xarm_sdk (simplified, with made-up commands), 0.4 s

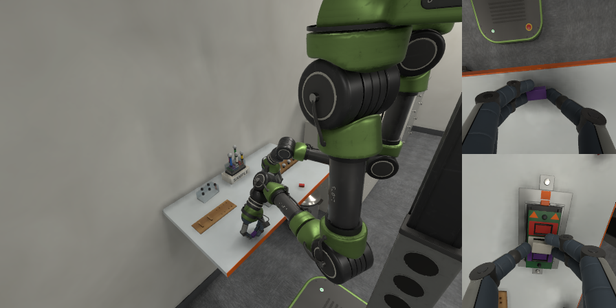R 454 -59 911, -1 0 -100, -98 -18 1, 24, tips 0 -20 145, 12 17 145, -12 25 147. L 351 190 868, 0 0 -100, 19 98 0, 20, tips 0 19 146, 12 -15 146, -12 -22 147. Base. Camera -68 627 1611, 65 -56 -51, -69 -72 -9
right.set_servo_cartesian([453.6, -58.6, 911.2, 179.6, -0.1, -79.4])
right.set_gripper_position(159)
right.move_thumb(0.0, -20.0, 145.1)
right.move_index(11.5, 16.6, 145.2)
right.move_middle(-11.5, 24.7, 146.5)
left.set_servo_cartesian([351.2, 190.0, 868.3, -179.8, 0.0, 169.2])
left.set_gripper_position(134)
left.move_thumb(0.0, 18.5, 145.6)
left.move_index(11.5, -15.0, 146.0)
left.move_middle(-11.5, -21.9, 146.9)
base.move(0.0, 0.0, 0.0)

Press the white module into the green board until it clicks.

right.set_servo_cartesian([420.7, -63.2, 925.6, 179.7, -0.1, -78.9])
right.set_gripper_position(262)
right.move_thumb(0.0, -28.8, 145.1)
right.move_index(11.5, 27.3, 146.7)
right.move_middle(-11.5, 28.4, 146.6)
left.set_servo_cartesian([351.0, 190.0, 868.1, -179.8, -0.1, 169.2])
left.set_gripper_position(26)
left.move_thumb(0.0, 11.5, 143.5)
left.move_index(11.5, -11.8, 145.1)
left.move_middle(-11.5, -13.9, 144.9)
base.move(0.2, 0.2, 0.0)
